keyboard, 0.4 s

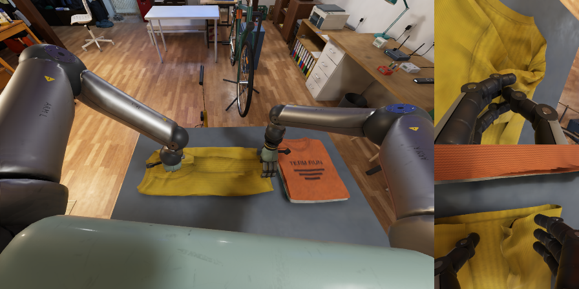R 241 692 337, 1 97 -24, 5 -24 -97, 79, tips 0 -49 145, 23 48 146, 0 48 147, -23 47 147. L -219 635 336, -28 90 34, -25 -41 88, 0, tips 0 2 142, 23 4 143, 0 -12 149, -23 2 143. Base. Head 5 55. Camera 734, 0 82 57, 100 0 0

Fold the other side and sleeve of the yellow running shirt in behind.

L> d1 f31 s34 i5 e1 l3
